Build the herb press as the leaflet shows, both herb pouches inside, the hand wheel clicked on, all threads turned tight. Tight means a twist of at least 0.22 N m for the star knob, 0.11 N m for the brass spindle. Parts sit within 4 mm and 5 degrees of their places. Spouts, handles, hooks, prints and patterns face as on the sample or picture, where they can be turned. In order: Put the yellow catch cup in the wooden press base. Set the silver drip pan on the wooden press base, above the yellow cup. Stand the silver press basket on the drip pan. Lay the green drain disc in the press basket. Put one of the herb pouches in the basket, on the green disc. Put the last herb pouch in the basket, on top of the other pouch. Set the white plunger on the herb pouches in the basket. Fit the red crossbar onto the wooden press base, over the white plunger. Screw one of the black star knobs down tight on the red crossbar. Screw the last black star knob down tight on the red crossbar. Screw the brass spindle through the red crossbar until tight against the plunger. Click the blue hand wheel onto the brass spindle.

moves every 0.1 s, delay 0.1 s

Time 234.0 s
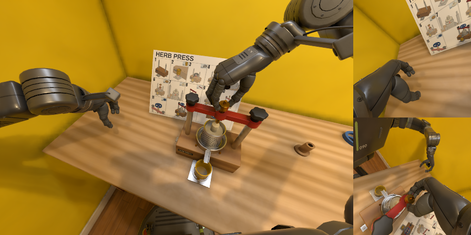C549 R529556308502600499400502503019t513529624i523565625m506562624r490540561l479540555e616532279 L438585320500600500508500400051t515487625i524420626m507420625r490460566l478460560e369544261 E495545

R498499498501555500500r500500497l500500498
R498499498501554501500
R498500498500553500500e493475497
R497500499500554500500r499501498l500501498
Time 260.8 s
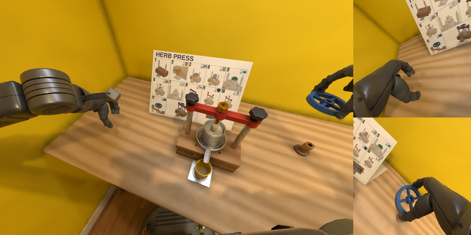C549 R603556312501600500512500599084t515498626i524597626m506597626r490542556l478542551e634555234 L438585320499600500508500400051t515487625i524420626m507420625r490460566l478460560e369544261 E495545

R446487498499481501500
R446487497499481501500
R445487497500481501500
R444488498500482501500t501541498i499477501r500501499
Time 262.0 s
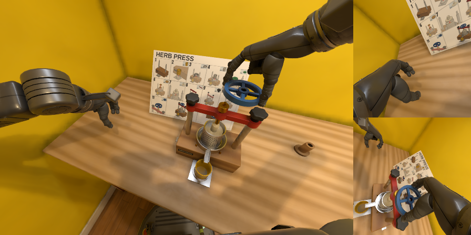C549 R536545308500600500445500584084t514498625i524597626m506597625r490543555l478542551e622525267 L438585320499600500508500400051t515487625i524420626m507420625r490460566l478460560e369544261 E495545

R482512498500496500500
R495509499
R500503499
hold
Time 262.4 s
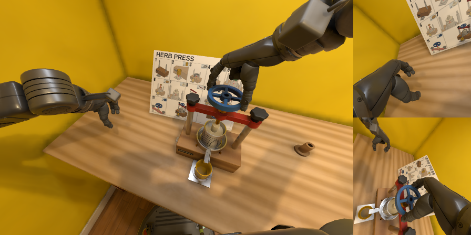C549 R529548308500600500441500581084t514498625i524597626m506597625r490543555l478542551e617522272 L439585320500600500508500400051t515487625i524420626m507420625r490460566l478460560e369544261 E495545

hold
R500499500
hold
R501500500t504541499i498477502
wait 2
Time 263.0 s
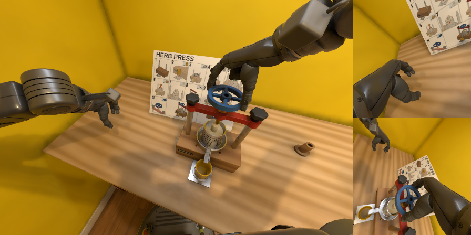C549 R529548308500600500441500581084t515498626i524597626m506597625r490543555l478542551e618522272 L438585320500600500508500400051t515487625i524420626m507420625r490460566l478460560e369544261 E495545

hold
R502500498500501500500
R502502498500502500500
R502505498
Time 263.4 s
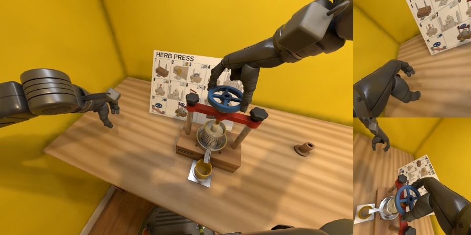C549 R529549308500600500442500581084t516498626i524597626m506597626r490543555l478542551e618522272 L438585320500600500508500400051t515487625i524420626m507420625r490460566l478460560e369544261 E495545

R501507499
R500509499
R500509500
R500509500
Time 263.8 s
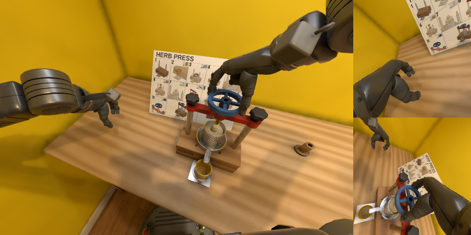C549 R530552308500600500443500582084t516498626i524597626m506597626r490543555l478542551e619523272 L438585320500600500508500400051t515487625i524420626m507420625r490460566l478460560e369544261 E495545

R500509499
R500511499500500500500t501541499i498477501m500479499
R500515499
R500517500t502544498i499479501m500480498
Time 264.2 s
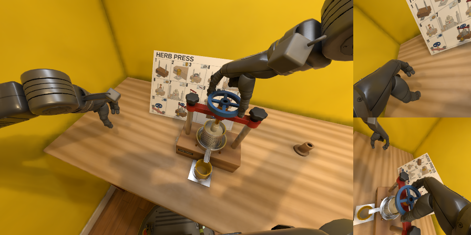C549 R530554308499600501443498582084t515497625i523597626m506596625r490543555l478542551e619525272 L438585321500600500508501400051t515487625i524420626m507420625r490460566l478460560e369544262 E495545

R500519500
R500521500
R501522500
hold
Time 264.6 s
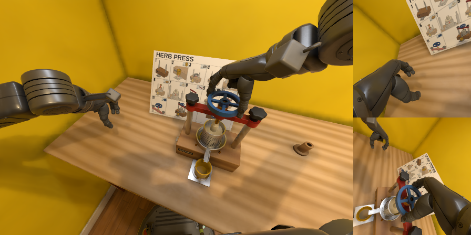C549 R529555309498600502443497582084t514497625i523597626m505596624r490543555l478542551e619526273 L438585321500600501508501400051t515487625i524420626m507420625r490460566l478460560e369544262 E495545

hold
hold
R500513500
R500505500
R500500500
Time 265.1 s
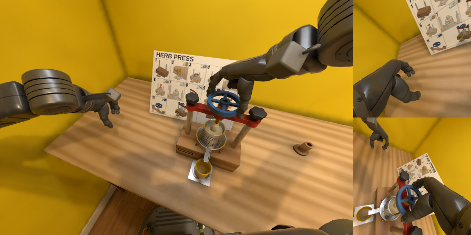C549 R530555309498600502443497582084t514497625i524597626m505596624r490543555l478542551e620526273 L438585321500600500508501400051t515487625i524420626m507420625r490460566l478460560e369544262 E495545

R500497500e499494498
R500496499e498494498
hold
hold
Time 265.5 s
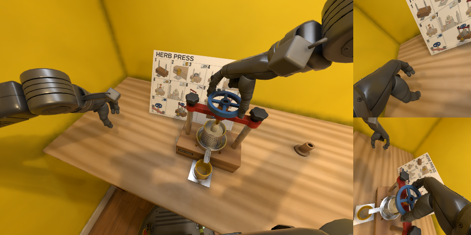C549 R530554307499600501443499582084t515498625i524597626m506597624r490543555l478542551e619524271 L438585320500600500508500400051t515487625i524420626m507420625r490460566l478460560e369544261 E495545

hold
R499497500499504499500t501543498
R499497500499507499500
R499497500499509499500
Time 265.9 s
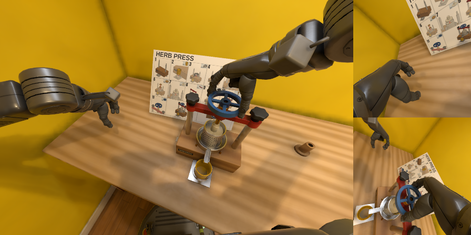C549 R530554307499600501444499583084t515498625i524597626m506597624r490543555l478542551e619524271 L438585320500600500508500400051t515487625i524420626m507420625r490460566l478460560e369543261 E495545

R500497501499508500500
Rt507543498m499479499
R501497501499503499500
Rt510543499i496478502
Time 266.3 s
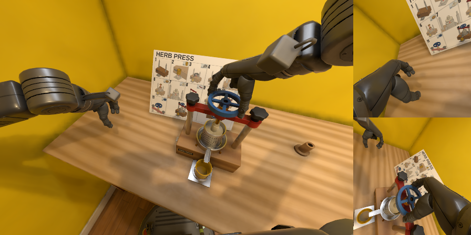C549 R530554307499600502452498587084t510498625i526597626m507597625r490543555l478542551e619523271 L438585320500600500508500400051t515487625i524420626m507420625r490460566l478460560e369544261 E495545

R500497501
Rt507532501i497483502m498484500
Rt501511502i499494501m500495501
R500498501t499500500i501500500m500501500
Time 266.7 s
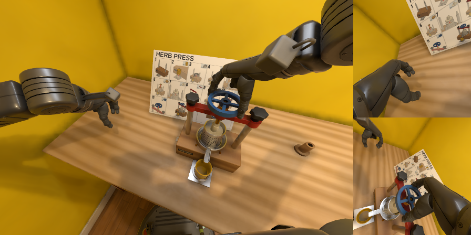C549 R530554307499600502452498588084t513498625i525597626m507597625r490543555l478542551e618522271 L438585320500600500508500400051t515487625i524420626m507420625r490460566l478460560e369544261 E495545

Rt498500500i500501500
R500498500t499500500i500502500m500502500
R500497500t499500500i500502500m500503500
Rt500498499i500505499m500507500r500499502l500499501
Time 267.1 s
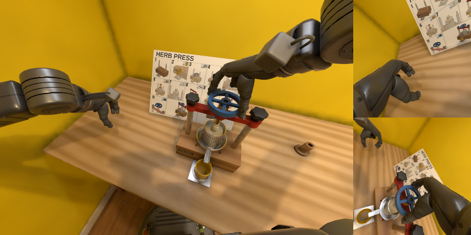C549 R530553308500600501453499588090t511494624i526599626m507599625r490543555l478542551e618522272 L438585320500600500508500400051t515487625i524420626m507420625r490460566l478460560e369544261 E495545

R500499499499500500500t502496499i499505499m500507500
Rt504494499i498504499m499504500r500500505l501498505
Rt503496499r500499504l501499504
Rr500499507
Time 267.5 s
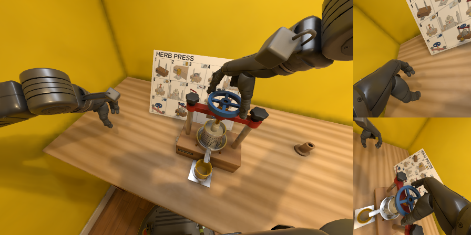C549 R530553307499600500453500588096t513490623i525604625m507606625r490542558l478540553e618522272 L438585320500600500508500400051t515487625i524420626m507420625r490460566l478460560e369544261 E495545

Rl500500502
Rr500499504
Rr500500502l500500502
hold
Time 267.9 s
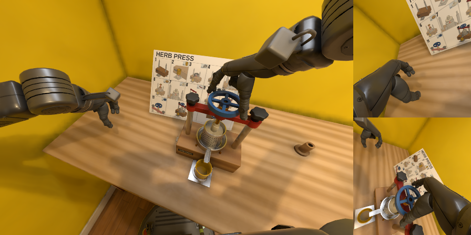C549 R530553307500600500453500588096t515488623i524605624m506606625r490540565l478540557e618522272 L438585320500600500508500400051t515487625i524420626m507420625r490460566l478460560e369544261 E495545

Rl500500502
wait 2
R502490499l501500501
R505480498
R519473494
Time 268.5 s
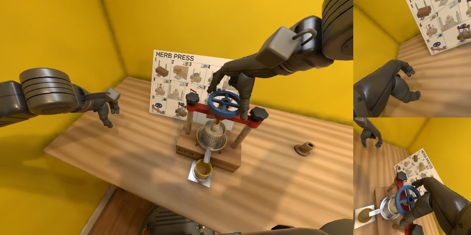C549 R530552307500600500453500588096t515488623i524605624m506606625r490541566l478540559e618521272 L438585320500600500508500400051t515487625i524420626m507420625r490460566l478460560e369544261 E495545

R535474490
R545475488499500499500
R548477487499500499500
R547480487
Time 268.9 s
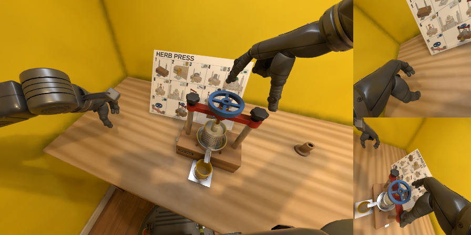C549 R542541304500600500453500588096t515488623i524605624m506606625r490541566l479540559e624525264 L439585320500600500508500400051t515487625i524420626m507420625r490460566l478460560e369544261 E495545

R543484488
R529496492
R515506496499500499500
R505508499
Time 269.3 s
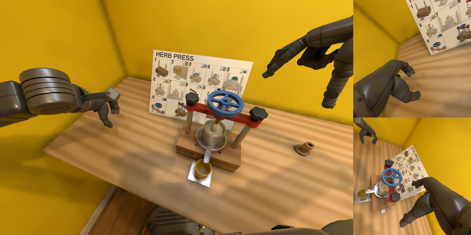C549 R559536300500600500453500588096t515488623i524605624m506606625r490541566l479540559e629533254 L438585320500600500508500400051t515487625i524420626m507420625r490460566l478460560e369544261 E495545

hold
hold
hold
hold
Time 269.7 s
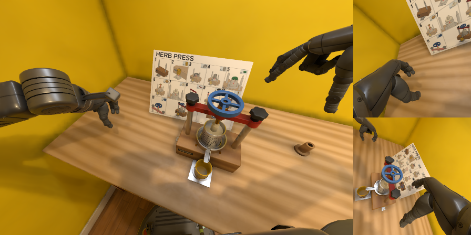C549 R560538299501600499453501588096t515488623i524605624m506606625r490541566l479540559e630535253 L438585320500600500508500400051t515487625i524420626m507420625r490460566l478460560e369544261 E495545

hold
hold
hold
R499499500
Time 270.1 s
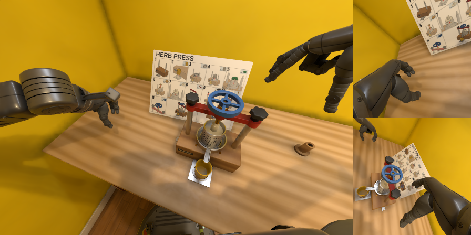C549 R560538299501600499453501588096t515488623i524605624m506606625r490541566l479540559e630535253 L438585320500600500508500400051t515487625i524420626m507420625r490460566l478460560e369544261 E495545

hold
hold
hold
hold
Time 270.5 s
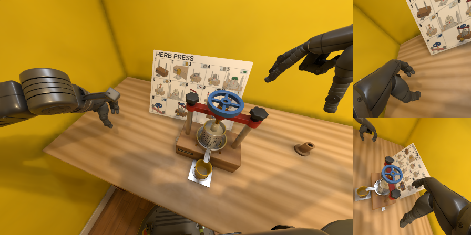C549 R560538299501600499453501588096t515488623i524605624m506606625r490541566l479540559e630535253 L438585320500600500508500400051t515487625i524420626m507420625r490460566l478460560e369544261 E495545

done
